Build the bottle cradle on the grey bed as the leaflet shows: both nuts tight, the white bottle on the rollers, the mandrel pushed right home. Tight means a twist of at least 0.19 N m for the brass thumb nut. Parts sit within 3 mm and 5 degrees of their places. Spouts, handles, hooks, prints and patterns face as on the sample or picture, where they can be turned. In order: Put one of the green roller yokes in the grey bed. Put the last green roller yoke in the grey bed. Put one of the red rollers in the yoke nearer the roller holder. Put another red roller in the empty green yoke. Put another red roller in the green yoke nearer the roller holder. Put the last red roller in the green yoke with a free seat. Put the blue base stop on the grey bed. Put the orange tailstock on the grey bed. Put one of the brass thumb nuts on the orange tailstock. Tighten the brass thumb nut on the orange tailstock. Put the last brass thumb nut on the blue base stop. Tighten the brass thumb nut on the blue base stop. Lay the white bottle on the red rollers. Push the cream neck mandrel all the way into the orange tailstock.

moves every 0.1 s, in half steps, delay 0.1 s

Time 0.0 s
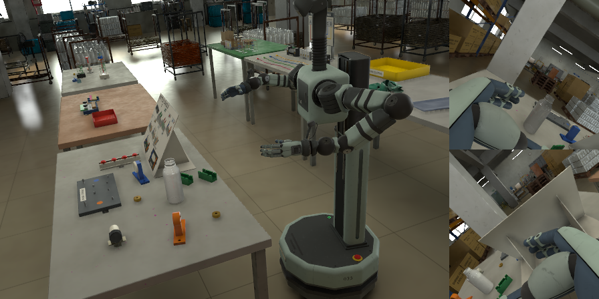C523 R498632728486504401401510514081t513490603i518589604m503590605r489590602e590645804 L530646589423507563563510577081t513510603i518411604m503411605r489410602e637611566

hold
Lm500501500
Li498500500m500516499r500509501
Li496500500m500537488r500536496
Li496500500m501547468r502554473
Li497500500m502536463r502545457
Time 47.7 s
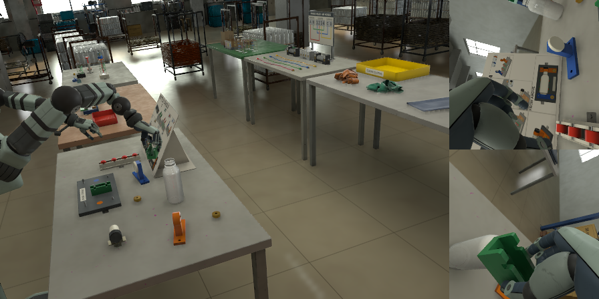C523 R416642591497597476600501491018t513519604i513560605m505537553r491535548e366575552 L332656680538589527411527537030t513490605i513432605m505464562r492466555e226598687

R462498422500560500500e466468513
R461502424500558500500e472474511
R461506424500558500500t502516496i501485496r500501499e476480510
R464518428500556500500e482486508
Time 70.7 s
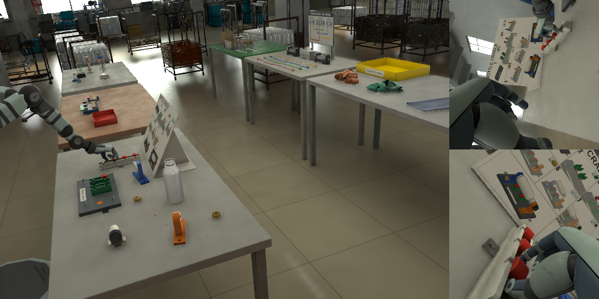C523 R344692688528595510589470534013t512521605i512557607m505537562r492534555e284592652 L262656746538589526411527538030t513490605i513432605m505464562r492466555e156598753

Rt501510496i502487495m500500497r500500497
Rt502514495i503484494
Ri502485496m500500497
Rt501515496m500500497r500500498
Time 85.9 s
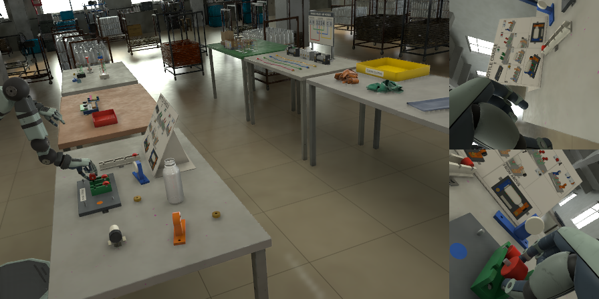C523 R338682629529595510589470534014t513521604i513556606m506538553r492536547e296575610 L262656746538589527411527538030t513490605i513432605m505464562r492466555e156598753

R497510499
R499510498500502500500
R499510498
R497508499
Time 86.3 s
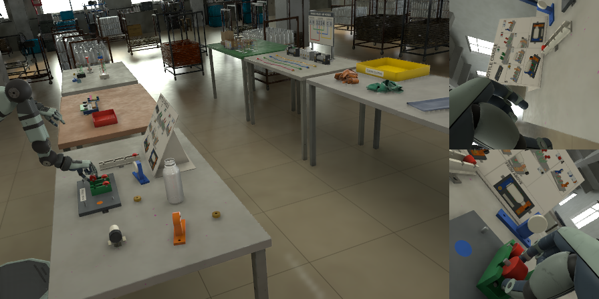C523 R338684629529595510589470533014t513521604i513556606m506538553r492536547e297577610 L262656746538589527411527538030t513490605i513432605m505464562r492466555e156598753

R497508499
R497508499
R499508498
R499504498
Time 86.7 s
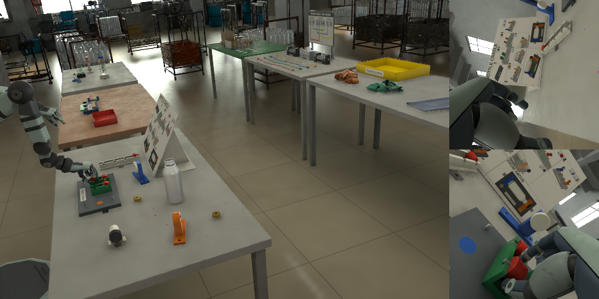C523 R337686629529595509589470533014t513521604i513556606m506538553r492536547e298579611 L262656746538589527411527538030t513490605i513432605m505464562r492466555e156598753

hold
hold
Rt502510498i501490497
R497498499t500502500i500498500
Rt500499500i500501500
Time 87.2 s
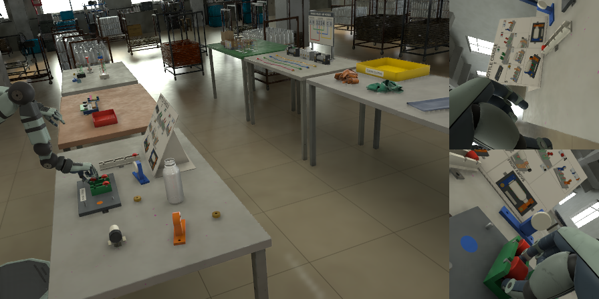C523 R338687629529595510589470533014t513521604i513556606m506538553r492536547e299579611 L262656746538589527411527538030t513490605i513432605m505464562r492466555e156598753

R499498498
Rt500499500i500501500
hold
R499492498t500497500i500503500
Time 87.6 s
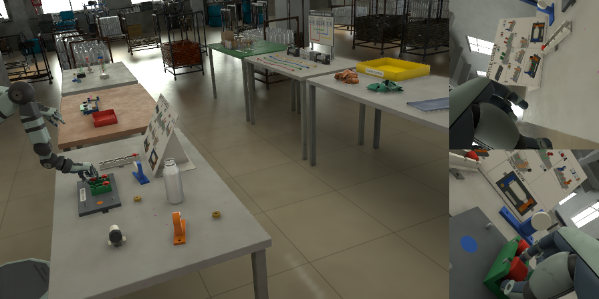C523 R338687629529595510589470533017t513519605i513558606m506538553r492536547e299579611 L262656746538589526411527538030t513490605i513432605m505464562r492466555e156598753

R497484499t500494500i500507500m500499504r500499503
R498468501t500494500m500498506r500498505
R502454506t500497500m500498506r500498506
R509450520t499500500i500501499m499500505r500499505
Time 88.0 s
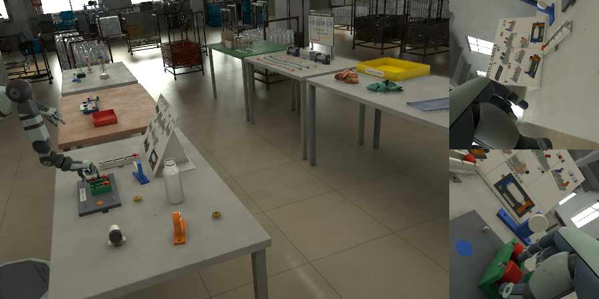C523 R338683629529595510589470533024t513514605i513563606m506537556r492535549e296576611 L262656746538589527411527538030t513490605i513432605m505464562r492466555e156598753

R515454539t500502500m499500504r500500504
R524468562500498500500
R534482579t500501500m500500502
R540492590
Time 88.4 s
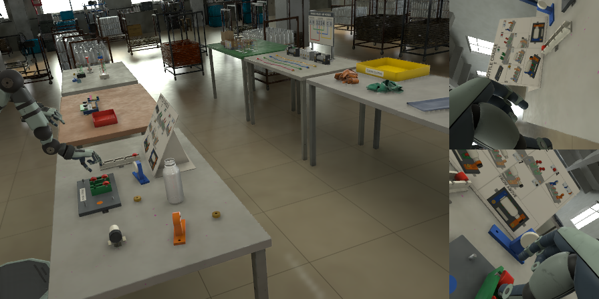C523 R341674638529595510589470534023t513514605i513564605m505536561r492534555e288568619 L262656746538589527411527538030t513490605i513432605m505464562r492466555e156598753

R540498596
R540500596500500500500
R541500594
R541500594
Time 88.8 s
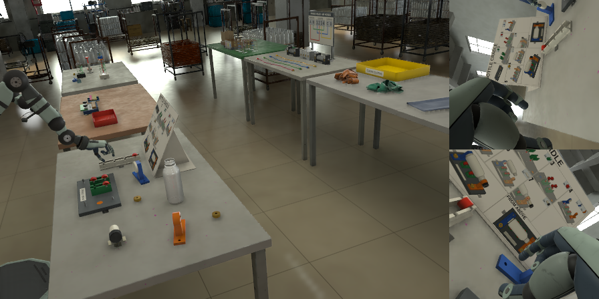C523 R350673659528595510589470534023t513515605i513564605m505536562r492534555e285572633 L262656746538589526411527538030t513490605i513432605m505464562r492466555e156598753

R538502593500498500500
R536506585
R533514577
R530522568
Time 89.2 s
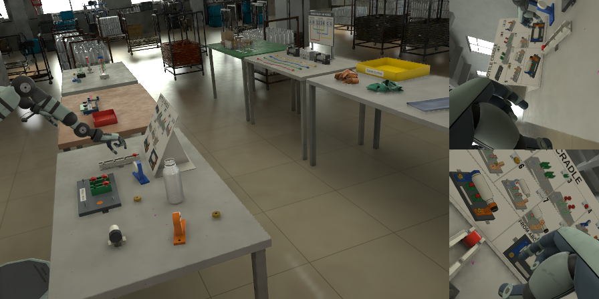C523 R359674680528596509589471535023t513515605i513564605m505536562r492534555e286581642 L262656746538589526411527538030t513490605i513432605m505464562r492466555e156598753

R525528559
R520530548
R517528539
R513518527
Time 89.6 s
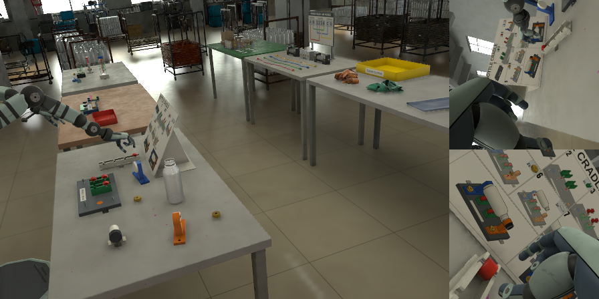C523 R365680694528596509589471535023t513515605i513564605m505536562r492534555e288593649 L262656746538589526411527538030t513490605i513432605m505464562r492466555e156598753

R507510515
R502504506
hold
hold
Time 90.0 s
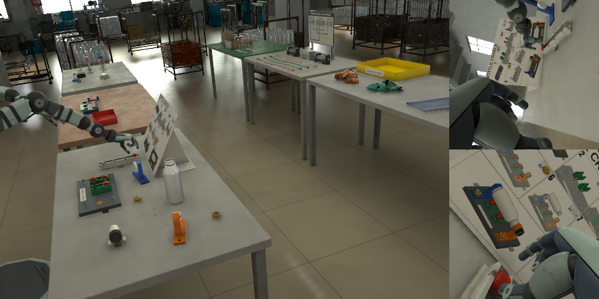C523 R367684698528596510589470535023t513515605i513564605m505536562r492534555e289599651 L262656746538589526411527538030t513490605i513432605m505464562r492466555e155598753

hold
R502506493502500499500
R504516492
R504528492
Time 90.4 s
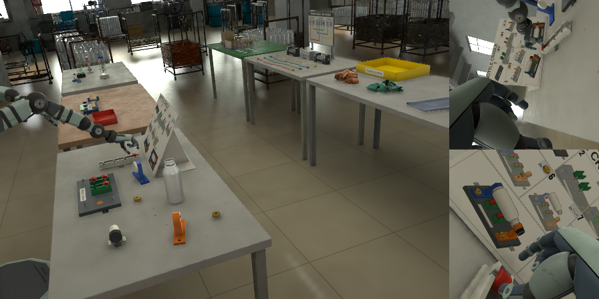C523 R367685698528595510589470534023t513515605i513564605m505536562r492534555e289600651 L262656746538589526411527538030t513490605i513432605m505464562r492466555e155598753

R503534495
R501528496
R499516496
R499506496
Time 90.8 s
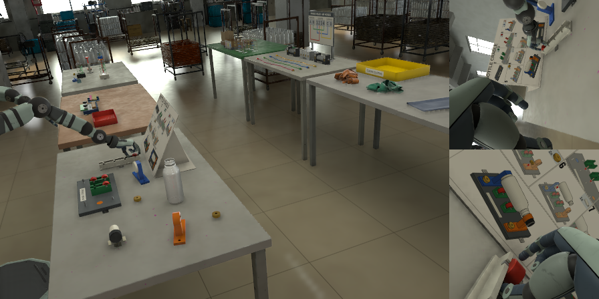C523 R368691698528595510589470534023t513515605i513564605m505536562r492534555e290605651 L262656746538589526411527538030t513490605i513432605m505464562r492466555e156598753

R499502498
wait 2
Rt500502500i500499500
R497498499502500499500t500505500i500496500
Rt500509500i500492500
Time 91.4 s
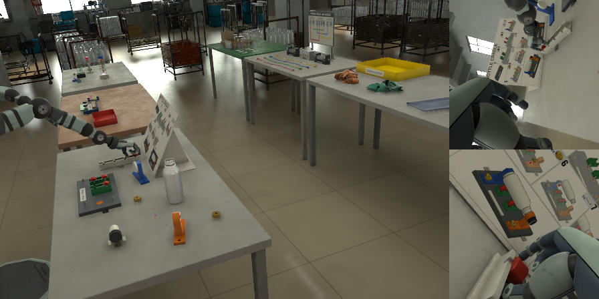C523 R368692697528595510589470534023t513515605i513564605m505536562r492534555e290606651 L262656746538589526411527538030t513490605i513432605m505464562r492466555e156598753

R499498496t500511500i500490500
Rt500511500i500489500
Rt500502499i500498499
Rt501507497i501493497m500500498r500500499
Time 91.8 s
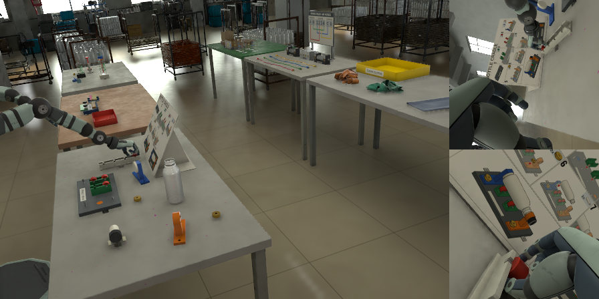C523 R368692698528595511589469534013t513522605i513558606m505536562r492534555e290606651 L262656746538589526411527538030t513490605i513432605m505464562r492466555e156598753

Rt501513495i502488496m500500497r500500497
R499498498t502514496
Rt501514496i501487497m500500497
Rm500500497r500500498
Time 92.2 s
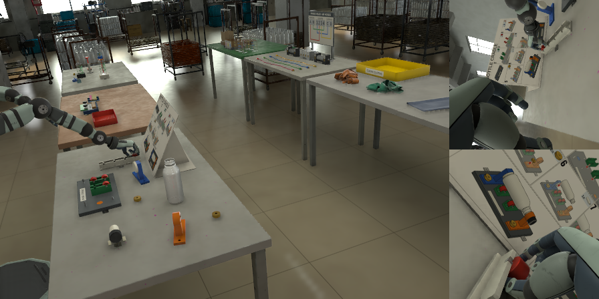C523 R368692697528595511589470534012t513522604i513558605m505536560r492534553e290606651 L262656746538589526411527538030t513490605i513432605m505464562r492466555e156598753

Rr500500498
Rm500500497r500500498
hold
R499490498i502487496m500500498r500500498
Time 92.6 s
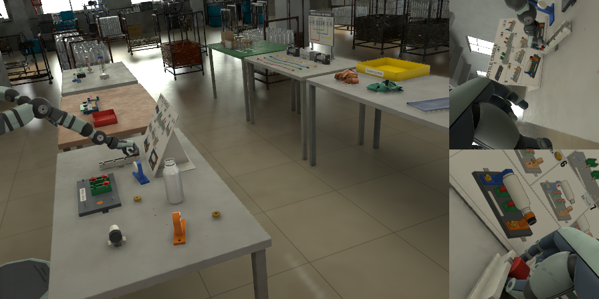C523 R368692698528595511589470534012t513522604i512557605m505537556r492534550e290606651 L262656746538589526411527538030t513490605i513432605m505464562r492466555e156598753

R499478498m500500498
R499458496
R498442494m500501498r500501498
R497428490
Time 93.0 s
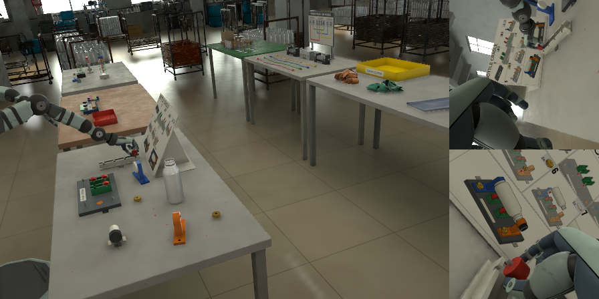C523 R368685697529595511589469534012t512522604i512557605m505537554r492534549e290602651 L262656746538589526411527538030t513490605i513432605m505464562r492466555e156598753

R494424481
R487434460
R482452437r500501499
R477474415e490446468
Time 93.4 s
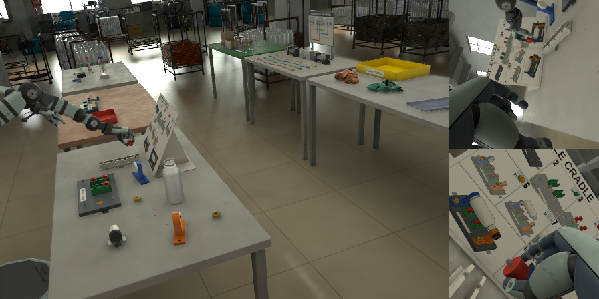C523 R366671691529595511589469534013t512522604i512557605m505538553r492535547e287588647 L262656746538589526411527538030t513490605i513432605m505464562r492466555e155598753

R472490402e493452465
R469498397498500501500e500458456
R470500394e505464450
R470500394
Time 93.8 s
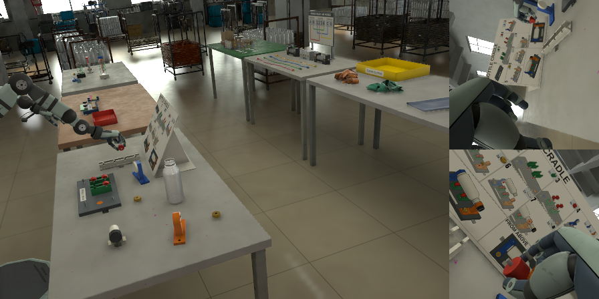C523 R360669670529595510589470534013t512522604i512557605m505538553r492536546e285576638 L262656746538589526411527538030t513490605i513432605m505464562r492466555e156598753

R470500394500500500500
R470500394
R471500396
R469504397
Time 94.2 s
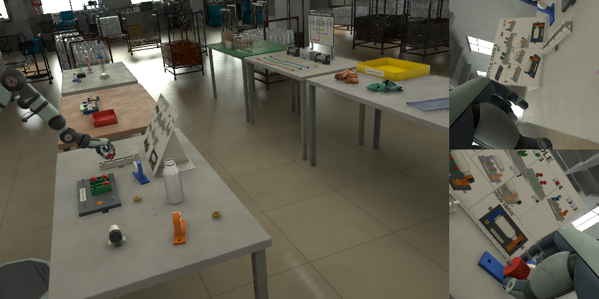C523 R354669647529595510589469534013t512522604i512557605m505538553r492536546e286569625 L262656746538589526411527538030t513490605i513432605m505464562r492466555e156598753

R469510399
R472522402
R474536407497498499500
R476544419
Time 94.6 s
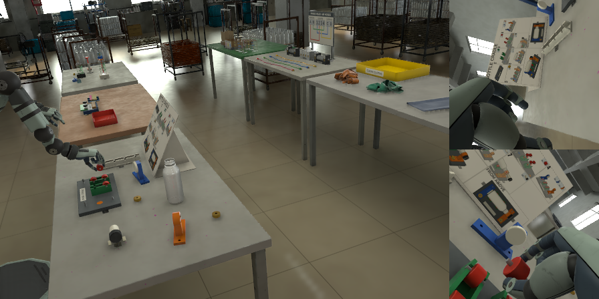C523 R347672625529595510589469535013t512522604i512557605m505538553r492536546e290568608 L262656746538589526411527538030t513490605i513432605m505464562r492466555e156598753

R481544435
R485534454500500500500
R490522470
R493510485t500513497
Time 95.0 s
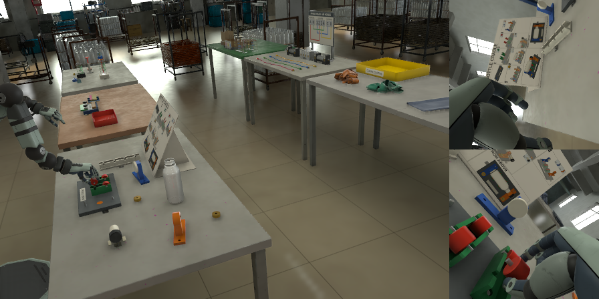C523 R344681612529595510588469535013t512522604i512557605m505538553r492536546e297576594 L262656745538589527411527538030t513490605i513432605m505464562r492466555e156598753

hold
hold
hold
hold
